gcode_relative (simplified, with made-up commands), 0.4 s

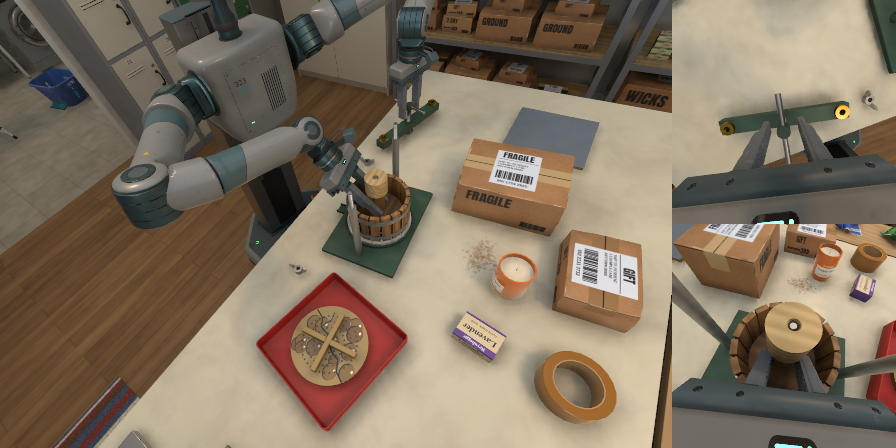R 635 -36 77, 58 27 -77, 43 -90 0, 35. L 447 316 84, 0 -1 -100, -5 -100 1, 50. Base. Camera 1027 -435 731, -52 34 -78, 68 71 -14

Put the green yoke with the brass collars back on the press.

T1 G91 G1 X0.0 Y0.0 Z0.0 A0.0 B0.0 C0.0 S0.3
T2 G91 G1 X-0.3 Y0.4 Z0.0 A-0.2 B0.1 C0.0 S1.2
